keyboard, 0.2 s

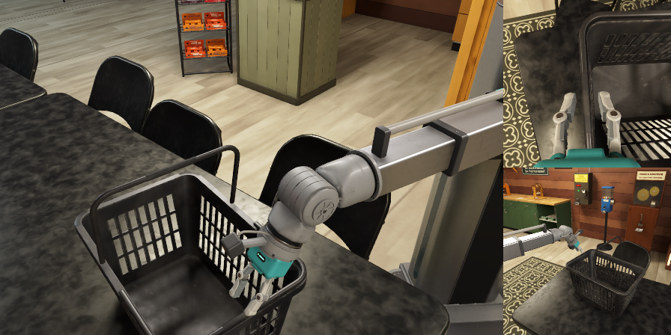R -13 558 455, -48 84 -27, -59 -8 81, 28. Camera 1578, 0 56 83, 100 0 0

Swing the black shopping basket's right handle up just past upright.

> f9 i2 l5
